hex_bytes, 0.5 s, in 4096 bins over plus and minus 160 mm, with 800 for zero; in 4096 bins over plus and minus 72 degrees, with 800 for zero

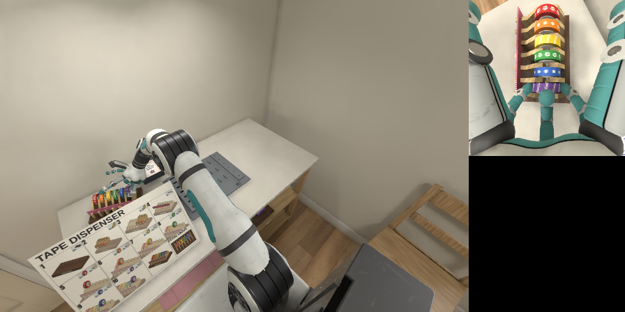R -514 735 561, -53 79 -30, 45 56 70, 98, tips 0 -119 127, 112 -37 129, 18 26 148, 12 -17 93, -32 -10 148. Base. Camera 1599, 0 68 74, 100 0 0

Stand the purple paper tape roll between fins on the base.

7F082C82F7F67F580579D800800800800800800800800800800800800800800800800800800
